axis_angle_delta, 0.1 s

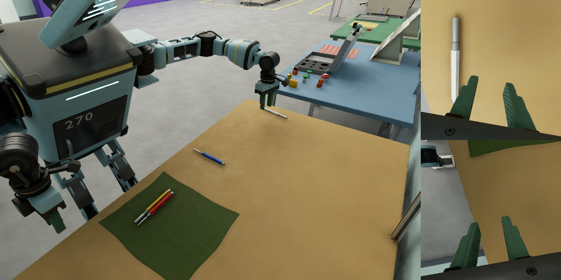R 377 -270 917, 1 0 -100, 100 10 1, 31. L 403 663 868, 3 3 -100, -21 -98 -4, 36. Base. Camera 915 -318 1438, -54 61 -58, 76 66 -1

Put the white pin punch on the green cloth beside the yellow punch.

right position: 0.0 0.0 0.0
left position: 0.1 5.3 0.0; rotation: -0.22 0.26 0.94 5.9
base: 0.0 0.0 0.0
